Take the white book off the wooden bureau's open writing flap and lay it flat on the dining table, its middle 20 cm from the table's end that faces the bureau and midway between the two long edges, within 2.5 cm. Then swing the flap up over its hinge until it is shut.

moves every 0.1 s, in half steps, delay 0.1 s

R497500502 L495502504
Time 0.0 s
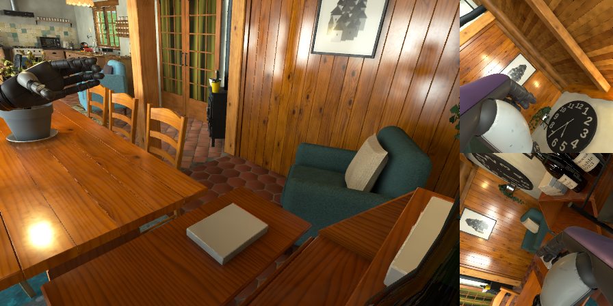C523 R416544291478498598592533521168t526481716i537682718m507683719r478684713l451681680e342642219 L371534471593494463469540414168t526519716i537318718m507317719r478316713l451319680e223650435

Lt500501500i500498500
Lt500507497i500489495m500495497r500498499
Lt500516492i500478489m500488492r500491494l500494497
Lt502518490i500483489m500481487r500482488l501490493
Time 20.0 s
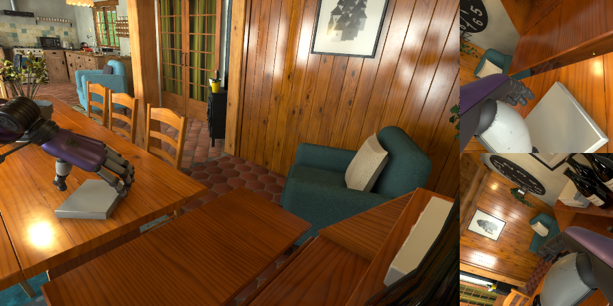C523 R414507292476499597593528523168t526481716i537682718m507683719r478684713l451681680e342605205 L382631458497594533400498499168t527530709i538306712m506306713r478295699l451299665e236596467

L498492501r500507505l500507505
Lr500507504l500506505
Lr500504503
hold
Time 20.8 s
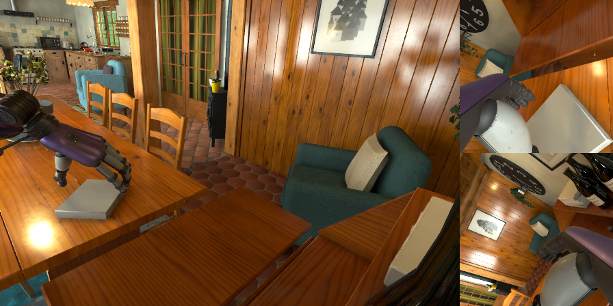C523 R414507292476499597593528523168t526481716i537682718m507683719r478684713l451681680e342605205 L382627458497594533400497498168t526525713i537312716m507312717r478310709l451314677e239595468

L530468480496484501500t500489502i500509501m500511500r500510501e607498511
L543468471498478497500t500488501i500512500m500512500r500512500l500505503e621492513
L554468466501476492500t500488501i500512500m500512500r500511500l500503502e627488511
L564472456507478485500i500512500m500513500r500512500l501508504e625502491
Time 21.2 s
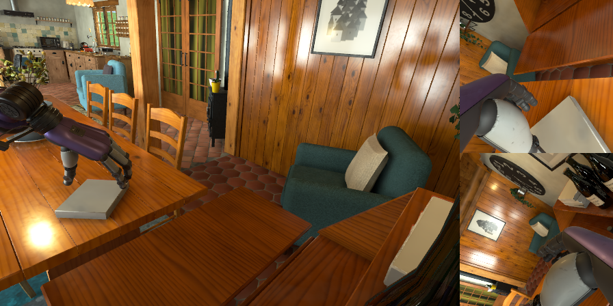C523 R414507292477500597593528523168t526481716i537682718m507683719r478684713l451681680e342605205 L389620453493595530401497485156t526511717i537329719m507329719r479326713l451326683e254595470

L571478448509482479500i500513500m500512500r500512500l501509504e618526461
L575486443512486472500i500505500m500510500r500512500e599544442
L573496444511490467500t500497498i500505500m500505500r500505500l500508503
L569506449511494465500t500491499i500503500m500503500r500505500l500508503e552562422
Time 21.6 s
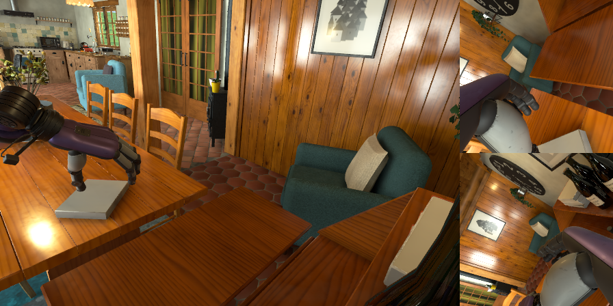C523 R414507292477500597593528523168t526481716i537682718m507683719r478684713l451681680e342605205 L404614443499593537406512469132t526503718i537345719m507344719r479342713l452335688e275598465

L566514454511498465500t500489500e533560424
L564522458508502464500t500499500e515548439
L561524465507506462500t500492501i500506500m500503500e499536454
L556532474503510463500t500496500i500501500m500501500e479528468
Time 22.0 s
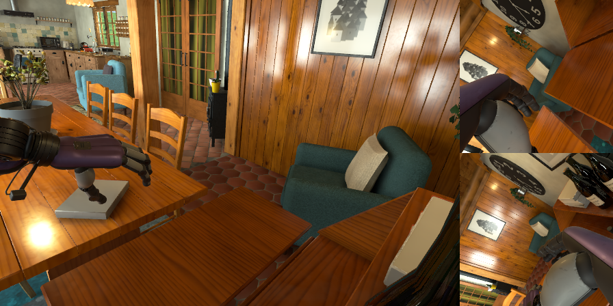C523 R415507292476499597593528523168t526481716i537682718m507683719r478684713l451681680e343605205 L421615433519587546414537466120t526493718i537347719m507347719r479346713l452343691e280609453

L551538482497516465500t500491500i500503500m500502500
L544542493489522468500t500499499i500497500m500499500
L536542501484526472500
L526538508481530477500
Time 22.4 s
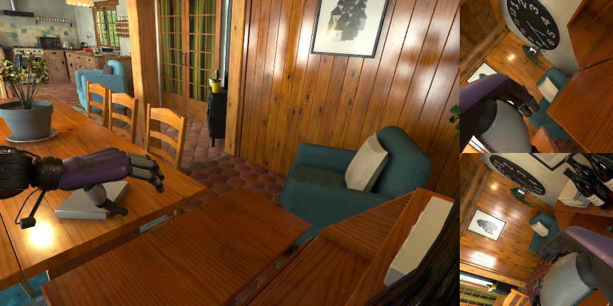C523 R415507292476499597593528523168t526481716i537682718m507683719r478684713l451681680e342605205 L435621428542579544422557472111t526486718i537350719m507349719r479347713l452343691e272612450

L518536511478530484500t500501500
L513532515475530489500e471464546
L510532517474526492500e482462543
L512542516481518494500
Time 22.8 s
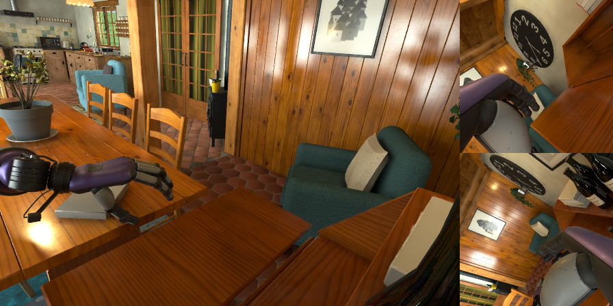C523 R414507292476499597593528523168t526481716i537682718m507683719r478684713l451681680e343605205 L442627428557579522424561479114t526488717i537348719m507348719r479347713l452343691e261605461

L517558510
L521564505498502497500
L522558499
L520548497
